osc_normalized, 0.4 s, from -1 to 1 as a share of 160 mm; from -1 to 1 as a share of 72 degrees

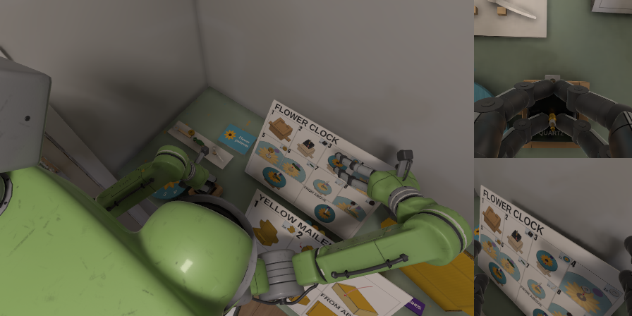R 460 -418 360, 74 35 -57, 43 -90 0, 126, tips 18 -74 147, 18 74 147, -18 74 147, -18 -74 147. L 371 4 86, 33 -12 -94, -25 -97 4, 0, tips 18 7 146, 18 -6 146, -18 -10 146, -18 9 146. Base. Camera 39 -274 991, 43 21 -88, 40 -92 -2

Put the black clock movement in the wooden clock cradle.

[0.000, 0.000, 0.000, 0.000, 0.000, 0.000, -1.00, 0.000, 0.000, 0.000, 0.000, 0.000, 0.000, 0.000, 0.000, 0.000, 0.000, 0.000, 0.000, -0.004, -0.016, -0.008, -0.036, 0.056, -0.006, 0.99, 0.000, 0.000, 0.000, 0.000, 0.000, 0.000, 0.000, 0.000, 0.000, 0.000, 0.000, 0.000, 0.000, 0.000, 0.000]
